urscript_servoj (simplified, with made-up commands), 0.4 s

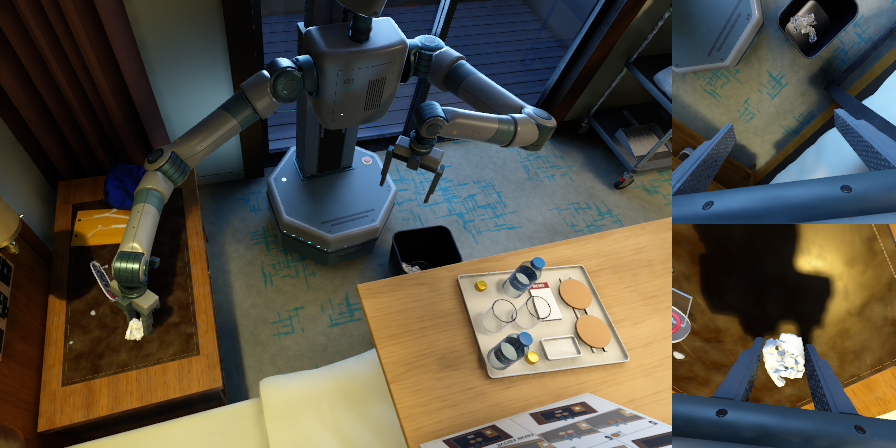R joints 20 65 -6 67 54 -83 34, 517 -812 521, 15 -19 -97, 79 62 0, 51. L joints 94 20 -75 121 97 -100 59, 458 12 775, 6 -6 -100, 69 72 0, 128. Torso joints 407. Base. Camera 1103 -545 1769, -49 26 -83, 35 93 9
right: servoj([0.3539, 1.1349, -0.0987, 1.1695, 0.9466, -1.4435, 0.5853])
right: rq_move(153)
left: servoj([1.6354, 0.3467, -1.3050, 2.1178, 1.6981, -1.7373, 1.0218])
left: rq_move(0)
set_torso([0.407])
set_base([0.000, 0.000, 0.0000])

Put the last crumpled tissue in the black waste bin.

right: servoj([0.3545, 1.1339, -0.0991, 1.1670, 0.9471, -1.4434, 0.5834])
right: rq_move(193)
